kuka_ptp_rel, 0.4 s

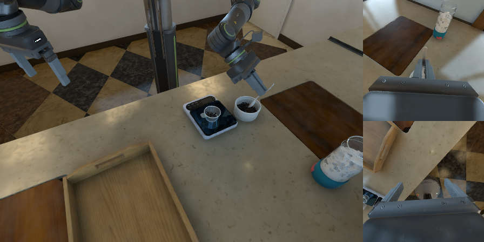R joints 53 -17 63 -6 -114 23, 599 14 232, 0 0 -100, 0 -100 0, 110. L joints -17 36 110 -18 -82 85, 344 574 123, 25 76 -60, 95 -30 1, 7. Torso joints 890. Camera 856 505 528, -59 -25 -77, -35 94 -3

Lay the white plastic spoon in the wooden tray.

R: PTP_REL {A1 0.10, A2 -0.03, A3 -0.22, A4 0.00, A5 0.10, A6 0.07}
L: PTP_REL {A1 -0.83, A2 -7.72, A3 -1.19, A4 -16.09, A5 3.66, A6 0.37}
L: GRIP(0.2)
